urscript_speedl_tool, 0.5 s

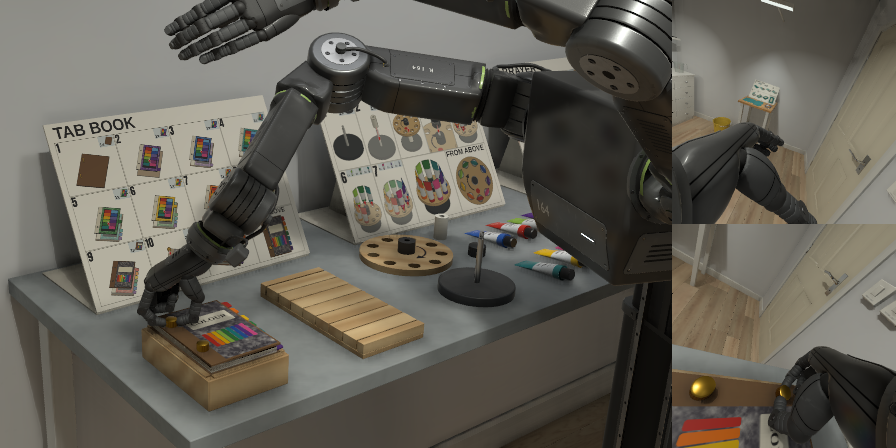R -199 583 1142, 1 100 -1, -99 1 -11, 4, tips 15 27 90, 15 50 92, 6 37 59, -8 34 53, -17 33 48. L -134 153 988, -79 53 32, 38 0 93, 81, tips 13 10 103, 18 -89 104, 3 -90 105, -11 -90 102, -24 -88 86. Base. Camera 643, 2 35 94, 100 -4 0

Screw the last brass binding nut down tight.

speedl(in_tool([0.000, -0.003, 0.003, 0.00, 0.01, 0.00]), a=5) # right
rq_move(234) # right
set_thumb([-0.006, -0.046, 0.023]) # right
set_index([-0.012, 0.042, 0.025]) # right
set_middle([0.000, 0.000, 0.005]) # right
set_ring([0.000, 0.000, 0.002]) # right
set_little([-0.001, 0.000, 0.003]) # right
speedl(in_tool([-0.001, -0.001, -0.001, 0.00, 0.00, 0.00]), a=5) # left
rq_move(0) # left
set_thumb([0.000, 0.000, 0.000]) # left
set_index([0.000, 0.000, 0.000]) # left
set_middle([0.000, 0.000, 0.000]) # left
set_ring([0.000, 0.000, 0.000]) # left
set_little([0.000, 0.000, 0.000]) # left
set_base([0.000, 0.000, 0.000])
